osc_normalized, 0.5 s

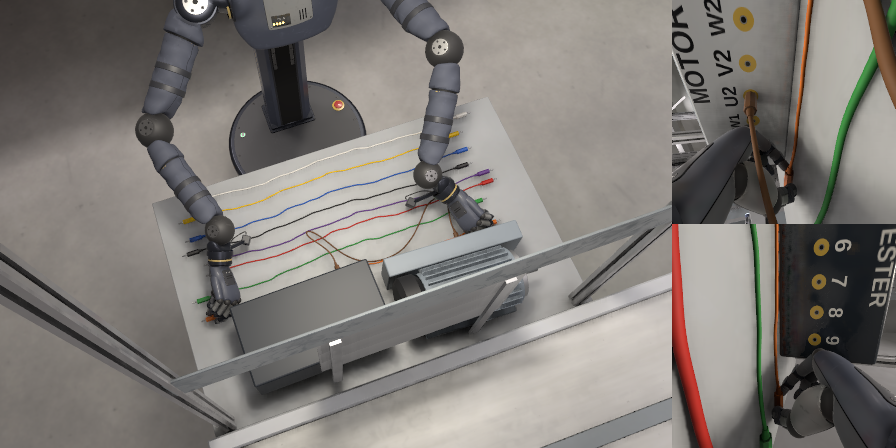R 758 -425 12, 36 -68 -64, 91 39 11, 5, tips 12 33 125, 16 62 126, 7 44 74, -9 40 66, -21 39 59. L 757 323 12, 14 76 -64, -99 10 -10, 7, tips 13 -31 124, 15 -63 125, 6 -44 74, -10 -40 66, -21 -39 60. Base. Camera 1278 -254 1688, -36 11 -93, 33 94 -2

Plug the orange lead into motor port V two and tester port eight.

[-0.003, -0.001, 0.011, -0.005, -0.007, 0.205, 1.00, 0.005, 0.045, -0.014, 0.005, -0.045, -0.012, 0.000, 0.001, -0.016, -0.001, 0.001, -0.019, 0.004, 0.000, -0.014, -0.001, 0.002, -0.004, 0.000, 0.000, 0.000, 0.81, 0.014, 0.004, 0.000, 0.000, 0.000, 0.000, 0.000, 0.000, 0.000, 0.000, 0.000, 0.000, 0.000, 0.000, 0.000, 0.000, 0.000, 0.000]
